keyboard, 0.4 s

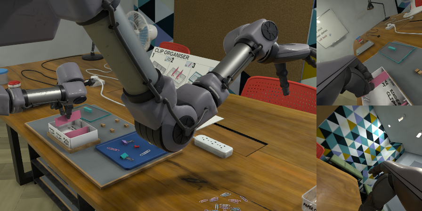R 388 253 852, 56 82 7, 77 -55 32, 96, tips 15 -12 123, 26 105 124, 5 106 125, -16 106 122, -40 102 103. L -341 486 1137, 0 99 10, 64 8 -77, 0, tips 15 -39 124, 21 -51 125, 5 -51 125, -12 -43 55, -28 -41 51. Base. Camera 589, 0 37 93, 100 0 0

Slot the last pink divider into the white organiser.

L> a1 f7 s1
